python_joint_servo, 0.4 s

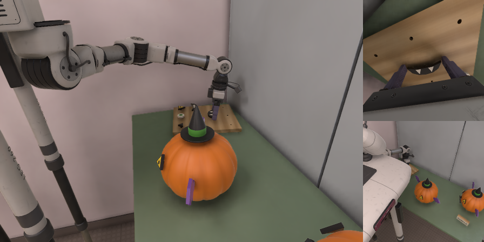R joints -50 88 105 71 87 84 8, 806 177 35, -14 7 -99, -48 -88 0, 90. Torso joints 682. Base. Camera 344 -637 476, 30 84 -46, 93 -37 -6
arm.servo_j([-0.868, 1.544, 1.830, 1.235, 1.527, 1.474, 0.133])
arm.gripper.move(0.090)
torso.move(0.682)
base.move(0.000, 0.000, 0.000)

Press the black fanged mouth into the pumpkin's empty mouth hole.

arm.servo_j([-0.870, 1.551, 1.825, 1.240, 1.522, 1.480, 0.131])
arm.gripper.move(0.073)
